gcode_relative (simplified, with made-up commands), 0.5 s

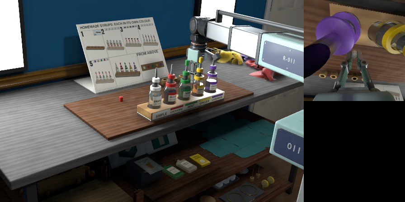R -189 -704 81, 0 0 -100, 99 16 0, 13. Base. Camera 900 277 588, -60 -69 -39, -77 64 5

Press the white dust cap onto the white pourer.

G91 G1 X35.6 Y8.0 Z100.8 A-0.1 B0.0 C4.1 S0.2
